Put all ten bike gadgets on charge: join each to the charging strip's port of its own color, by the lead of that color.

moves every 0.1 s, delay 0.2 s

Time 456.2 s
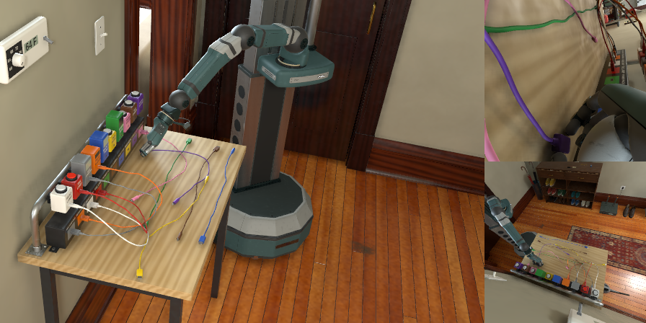C533 R442804710447585509483500401014t517526606i517568607m507543574e524712788

hold
hold
hold
hold
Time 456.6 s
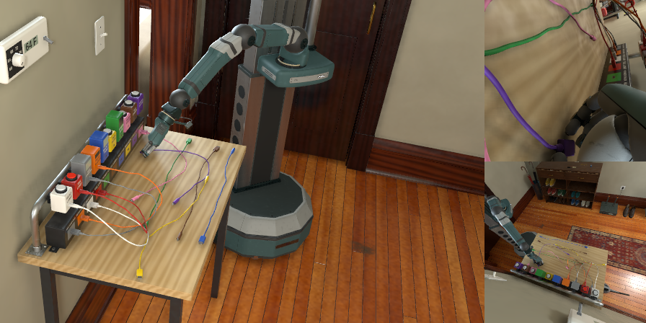C533 R444804710453588510479500402014t517526606i517568607m507543574e525712788

R500500500500498502500
R500500500501496505500i500500501
R499500501501493510500
R498500501502491514500
R498500501502490516500
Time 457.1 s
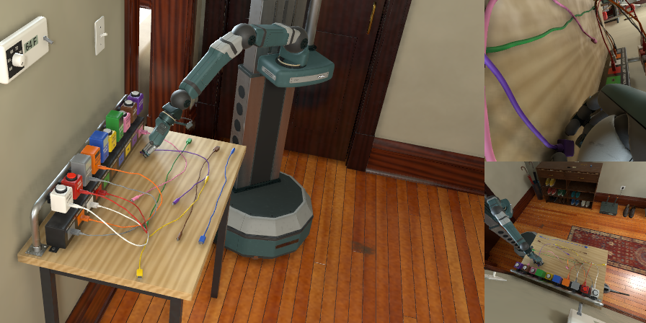C533 R444804710449585509483500402014t517526606i517568608m507543574e525711788

R499500501502490515500
R499500501502493512500
R499500500502495508500i500500499
R499500500501498504500
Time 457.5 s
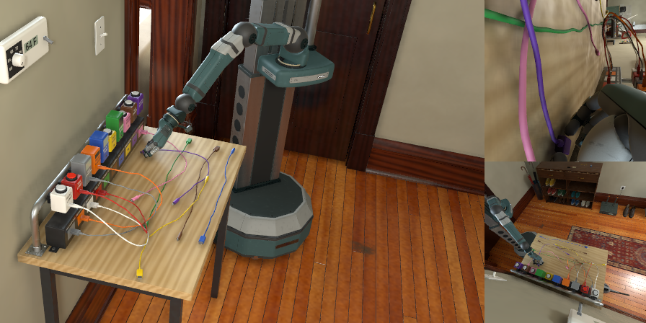C533 R442804710431572502496499400014t517526606i517568608m507543574e525709788

hold
hold
hold
Rt500505500i500496500
hold
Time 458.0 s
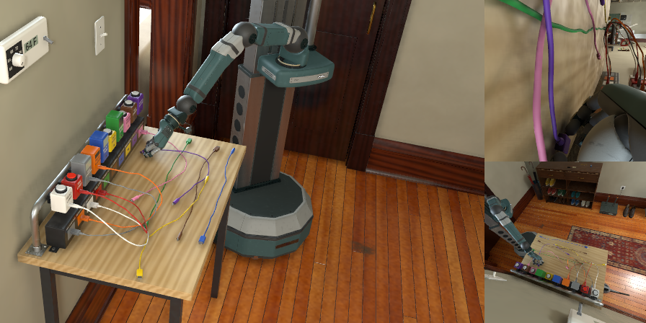C533 R442804710427569501499500400014t517526606i517568607m507543574e525709788

Ri500496500
Rt500501500i500499500
Rt500505497i501493497m500500498
Rt502513493i503486492m500500497
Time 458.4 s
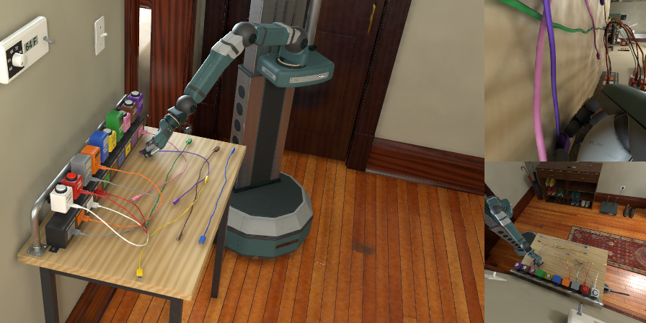C533 R442804710427569501499500400008t517531606i518564607m507543574e525709788

Rt502516492i503484491m500500497
Rt501512495i502488494m500500497
Rt501511495i502488495m500500497
Rt500508496i502490496m500500497
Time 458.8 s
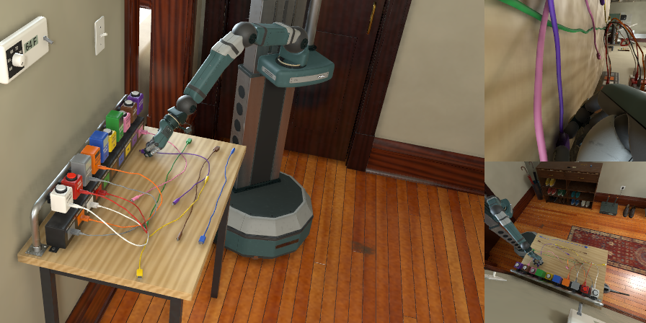C533 R442804710427569501499500400004t518533605i518562607m507544571e525709788

Rt500505497i501492496m500500497
R501501501500501498500t500503498i501494497m500500497
R501501502500503494500t500501499i501496498m500500497
R502501503499506490500i501498499m500500497
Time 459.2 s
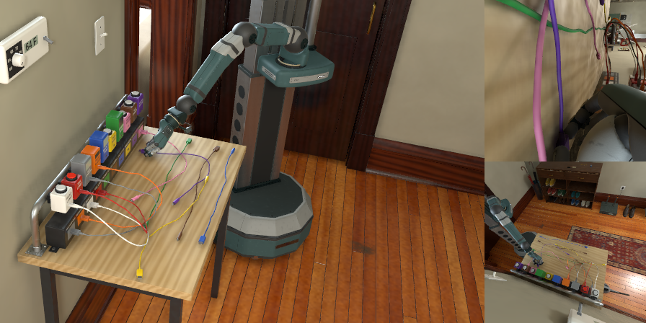C533 R442804710428569501499500400004t518533605i518561607m507544567e525709788

R503501504499507488500t499499500i500498499m500501498
R503501505499508487500i500499499m500501501
R502501504499508489500t500498501i500499500m500500503
R501501502499506493500m500499504
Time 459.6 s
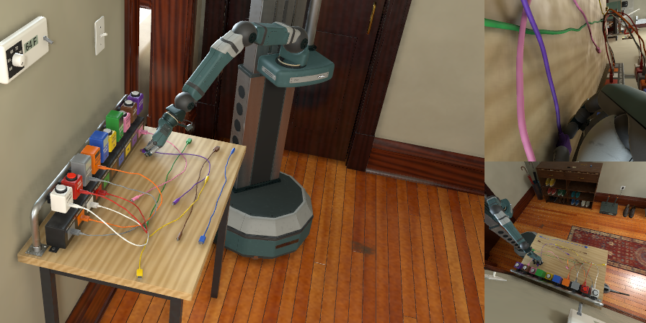C533 R443804712438578506491500400006t518532605i518562607m507544564e525709788

R501501502499503496500t500501500i500499500
hold
Rt500502499i500498499
hold
